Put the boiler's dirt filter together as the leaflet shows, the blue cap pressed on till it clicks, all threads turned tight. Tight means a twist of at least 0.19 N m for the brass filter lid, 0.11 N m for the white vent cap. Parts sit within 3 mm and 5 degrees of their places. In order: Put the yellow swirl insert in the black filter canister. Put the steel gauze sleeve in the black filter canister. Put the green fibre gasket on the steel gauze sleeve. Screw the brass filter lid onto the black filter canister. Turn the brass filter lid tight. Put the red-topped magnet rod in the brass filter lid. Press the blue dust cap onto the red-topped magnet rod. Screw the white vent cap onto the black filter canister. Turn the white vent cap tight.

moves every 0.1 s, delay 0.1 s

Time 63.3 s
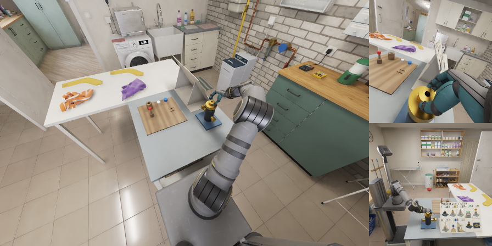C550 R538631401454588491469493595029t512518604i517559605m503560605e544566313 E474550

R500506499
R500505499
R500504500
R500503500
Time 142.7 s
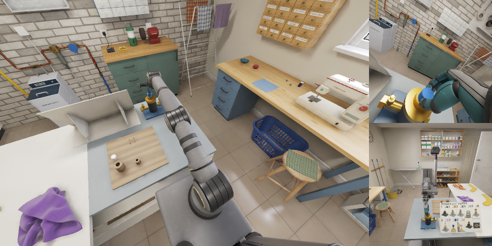C550 R436630423477597498478497598022t514523604i518557605m503557605e489589328 E474550

hold
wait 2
R502498500t501521493i500487497m500493498
R502499500t500507498i500496499m500497499
Rt500499500i500501500m500501500
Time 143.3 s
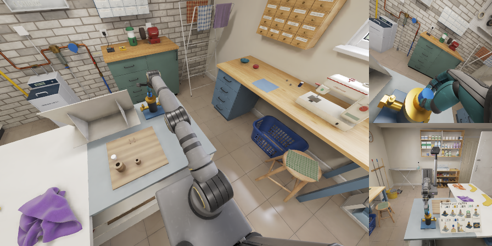C550 R436630423477597498478497598022t513522604i518557605m503557605e489589328 E474550

R502498500t500499500i499501500
R501490500t500499500i499502500m500502500
R501482500t500499500i500502500m500503500
R501476499t500494500i500505500m500506500
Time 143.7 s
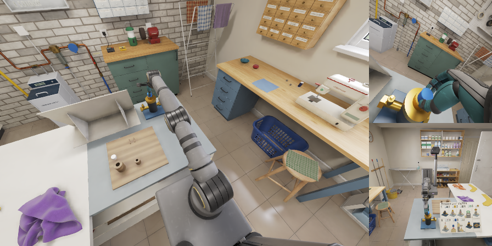C550 R436629423477597498478497598027t514520605i517560605m503559605e489590329 E474550

R502475498t499492500i500507500m500506500e502514505
R501482498t499494500i500504500
hold
hold
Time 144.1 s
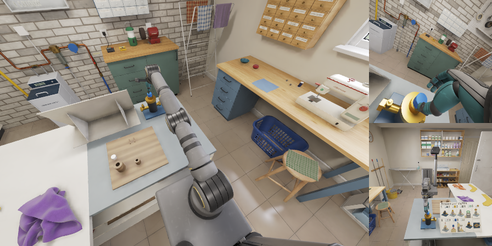C550 R436621423477597498479497598039t513513605i517566605m503565605e489594330 E474550

R501499500
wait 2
Ri500501500m501500500
Rt500495501i499507501m501491496
Rt500486501i498515501m501479483
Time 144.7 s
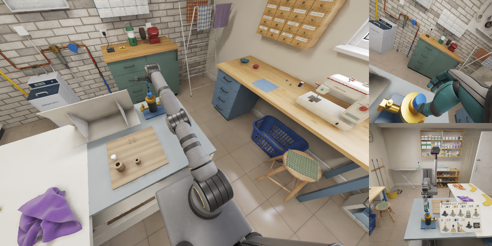C550 R436621423477597498478497598040t513513605i517566605m503565605e489594330 E474550

Rt500480499i496519499m501473466
Rt500482498i496516498m501482467
Rm501492477
Ri499504499m501498488
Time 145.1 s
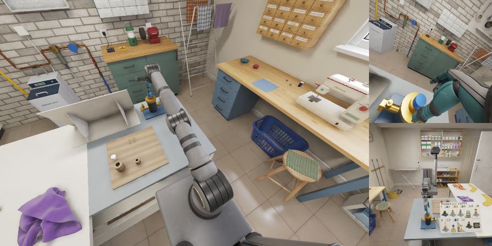C550 R436621423477597498478497598057t513493604i513587605m505538571e489594330 E474550

Rm500499494
Rt500499500m500500496
hold
R501499499t500502501i500498501e498483492
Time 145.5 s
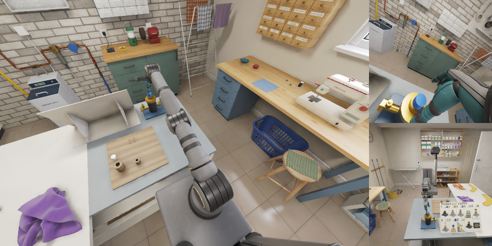C550 R436621423477597498478497598061t513489603i513589604m505537562e489594330 E474550

R504498493t500508502i500492502m500500499e498458482
R508498486t500503501i500498501m501500500
R511498479t500502500i500499500m500500501
R512499470m500500501
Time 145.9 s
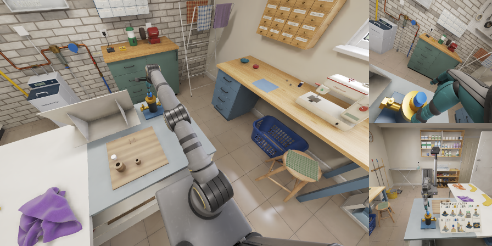C550 R438621420477597498478497598053t513494605i513583606m505537562e489580324 E474550

R512499461t500501500i500501500
R508501451500499499500t500503501i499500500
R502502443500499498500t500509502i500494501m500500498
R490504439499498496500t500504500i500499499m500500499
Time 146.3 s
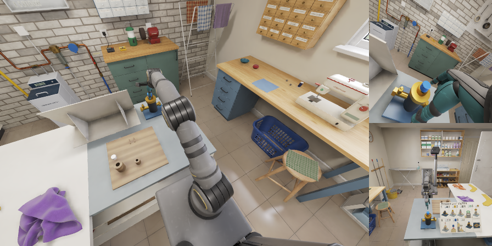C550 R440621406477597499478496597049t513497605i513581606m505537562e491563311 E474550

R479505436499498495500i500499499
R468506436499497495500t500499499i500501499m500500501
R463507436500497495500t499500500i500499500
R460507437500496495500t500510501i500489501m500500499
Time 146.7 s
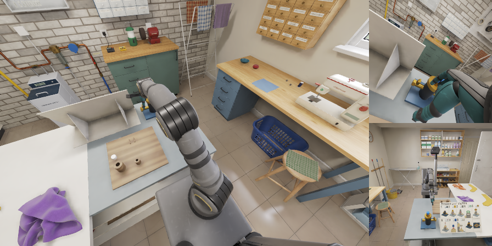C550 R432622385482598498475497597046t513499605i513579606m505537562e490556298 E474550

R459507438500497495500t500503500i500497500m500499500
R459507438500497495500i500498499m500500501
R459507438500497495500t500499499i500500499m500500501
R460507438500497495500t500501499i500497499
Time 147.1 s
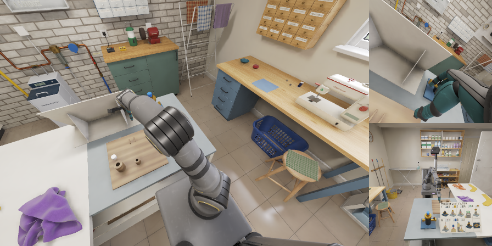C550 R419625365488599498472498596039t513503605i513574605m505536563e486555287 E474550

R460507438500496495500i500496500
R460510439501496496500t500504500i500496500
R461514441501496496500t500505500i500496500
R465522446501497496500t500505500
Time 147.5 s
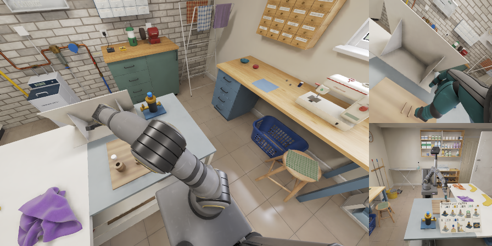C550 R406628345493600499467499595034t513507604i513569605m505537563e481556279 E474550

R469530453500497496500t500504500i500497500
R475539462500498496500t500501500i500499500
R480545470500498496500t500507500i500491500m500500498
R486549479501498497500t500501500i500499500m500500499
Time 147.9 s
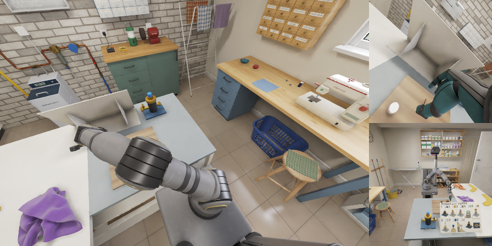C550 R396639331498600499465500594028t513511604i513566605m505537562e473562273 E474550

R491550486501498498500t500503500i500498500
R496545492i500502500m500500501
R498537496500499499500
R500525499
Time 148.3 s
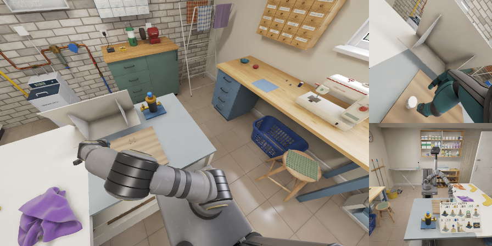C550 R394654327500600500463500593025t513513604i513565605m505537562e467569271 E474550

R500516500
R501508501
hold
R501501501
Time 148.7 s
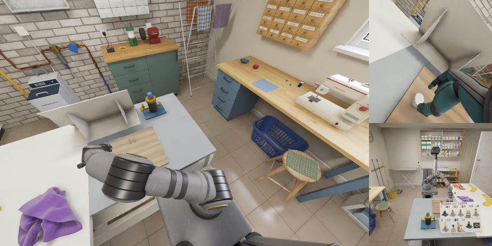C550 R394659327500600500463500593025t513513604i513565605m505537562e465571271 E474550

hold
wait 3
R501506501
R501512501t500502500i500498500
R501518501t500505500i500496500
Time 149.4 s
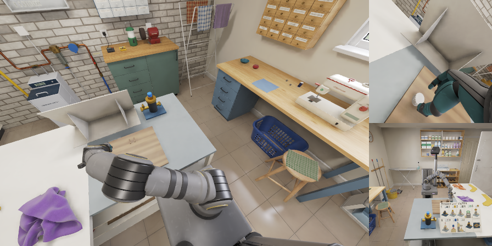C550 R394660327500600500463500593024t513514604i513565605m505537562e465572271 E474550

R501519501t500502500i500499500
R501516501t500503500i500498500
R501512501t500508499i500492499m500500498
R501508501t500504500i500496500m500500501
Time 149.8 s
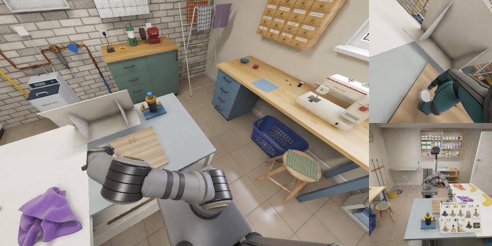C550 R394666327500600500463500593018t513518604i513561605m505537562e463575271 E474550

Rt500504500i500496500m500500501
Rt500499500i500501500m500500501
Rt500506499i501494499m500500499
R500500500t501514496i502486496m500500497
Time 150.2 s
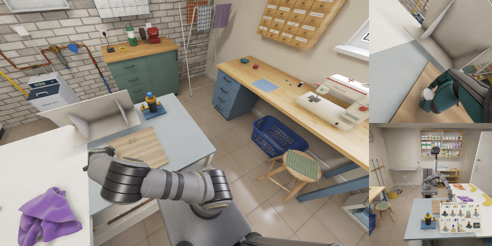C550 R394667327500600500463500593013t513521604i513558605m505536562e462575271 E474550

Rt501518495i502482495
Rm500500497
Rt501516495i502484495m500500497
Rt502517495
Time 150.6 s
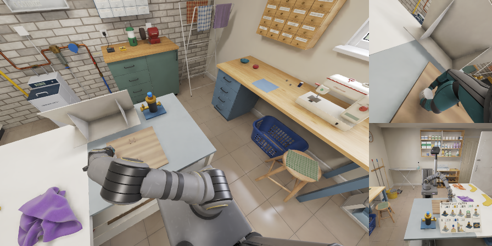C550 R394667327500600500463500593009t513524604i513555605m505536558e462576271 E474550

Rm500500497
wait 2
R501484501m500500498
R502469502
R505451505500501501500
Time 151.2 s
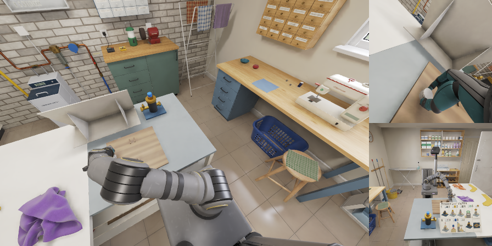C550 R394665327500600500463500593009t513524604i513555605m505537555e464574271 E474550

R510443510500503500500m500501498
R521444520500506500500
R531450530500509500500
R541461540500512500500
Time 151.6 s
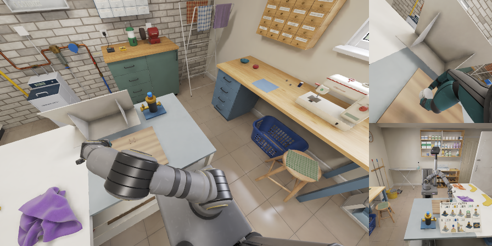C550 R398648331500600500467500594010t513524604i513555605m505537553e471564273 E474550

R547469545500514500500
R550475548500515499500
R552477548500515499500
R553478548500515499500
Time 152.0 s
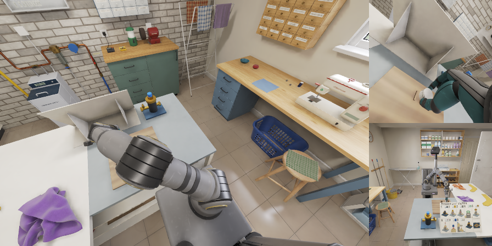C550 R412638345499600500481500598010t513524604i513555605m505538553e478558276 E474550

R554478547500515500500e516490511
R556479545500514500500e516491510
R558480543500514500500
R560481540500514500500
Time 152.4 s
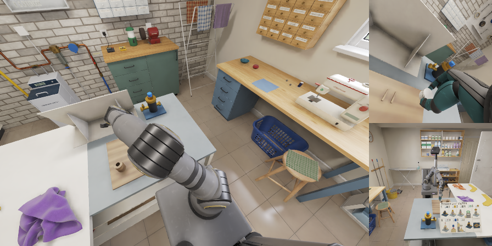C550 R429631360500600500497500600010t513524604i513555605m505538553e484555280 E474550

R562483539500513500500
R563484536500513500500
R565485534500512499500
R566486531500512499500
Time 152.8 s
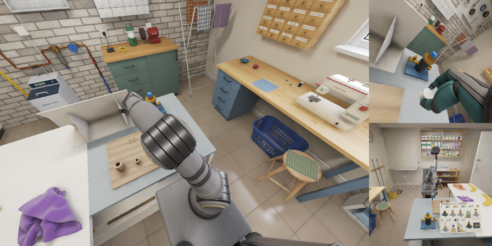C550 R449625372499600500512500599010t513524604i513555605m505538553e490552283 E474550

R567487529500511500500
R568488527500511500500
R569489526500511500500
R569488526500510500500
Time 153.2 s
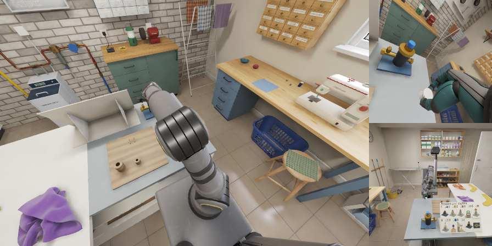C550 R471621381500600500525500597010t513524604i513555605m505538553e496550286 E474550

R568488526500510499500
R568488526500510499500
R568488526500511499500
R568489526500511500500
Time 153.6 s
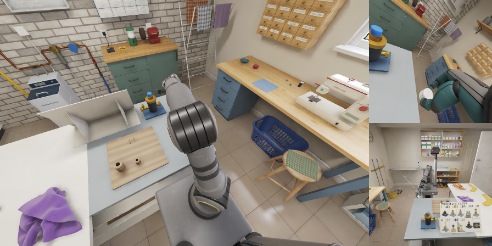C550 R493617389500600500536500593010t513524604i513555605m505538553e500549290 E474550

R567489526500511500500
R558491522500509500500
R547492518500507500500
R529495511
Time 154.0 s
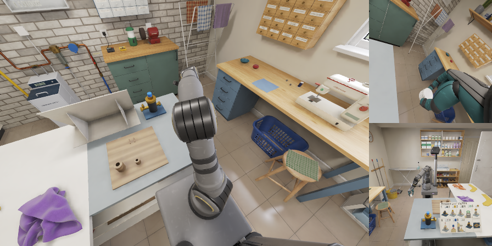C550 R513614397500600499546501589010t513524604i513555605m505538553e501551297 E474550

hold
hold
hold
hold
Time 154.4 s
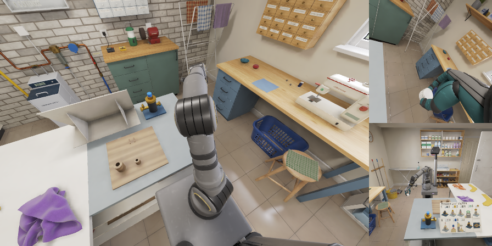C550 R519613399500600500548500588010t513524604i513555605m505538553e502552298 E474550

hold
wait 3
B499499501
B497498506
R500500500 B494495513
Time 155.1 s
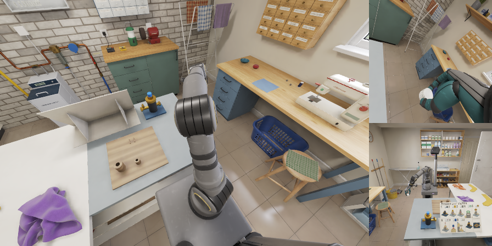C550 R519613399500600500548500588010t513524604i513555605m505538553e502552298 E474550

R500500500 B491492520
B488488527
B485485535
B482482542
